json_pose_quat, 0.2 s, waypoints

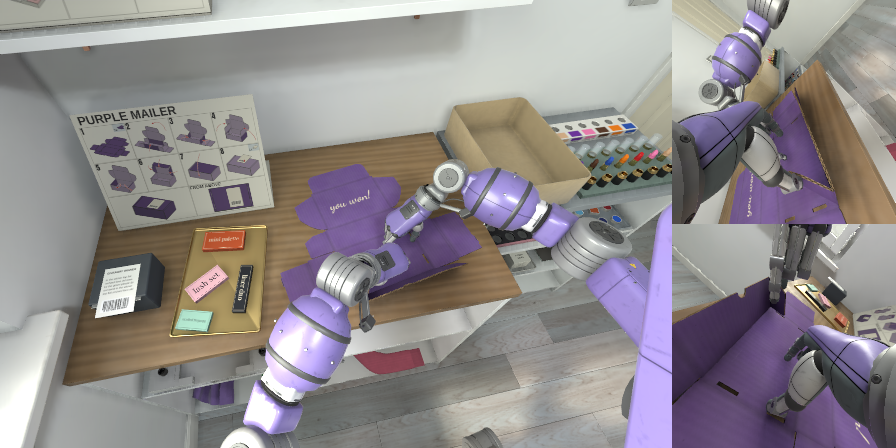R 619 -52 817, 0 0 -100, 0 100 0, 45, tips 15 6 124, 15 90 126, 6 44 73, -10 41 64. L 535 48 886, 32 -9 -94, -8 99 -13, 48, tips 16 -4 125, 15 -91 125, 6 -44 75, -10 -40 66. Base. Camera 269 273 1548, 53 -22 -82, -39 -92 0
{"right": {"position": [0.619, -0.052, 0.817], "rotation": [0.002, 0.002, -1.000, 0.000], "gripper": 0.045, "thumb": [0.015, 0.006, 0.124], "index": [0.015, 0.090, 0.126], "middle": [0.006, 0.044, 0.073], "ring": [-0.010, 0.041, 0.064]}, "left": {"position": [0.535, 0.048, 0.886], "rotation": [0.161, -0.049, 0.984, -0.056], "gripper": 0.048, "thumb": [0.016, -0.004, 0.125], "index": [0.015, -0.091, 0.125], "middle": [0.006, -0.044, 0.075], "ring": [-0.010, -0.040, 0.066]}, "base": [0.000, 0.000, 0.000]}

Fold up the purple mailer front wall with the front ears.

{"right": {"position": [0.618, -0.052, 0.848], "rotation": [0.003, -0.001, -1.000, 0.001], "gripper": 0.048, "thumb": [0.015, 0.004, 0.124], "index": [0.015, 0.089, 0.126], "middle": [0.006, 0.044, 0.071], "ring": [-0.010, 0.040, 0.064]}, "left": {"position": [0.545, 0.058, 0.906], "rotation": [0.141, -0.094, 0.984, -0.054], "gripper": 0.047, "thumb": [0.015, -0.003, 0.125], "middle": [0.006, -0.043, 0.074]}}
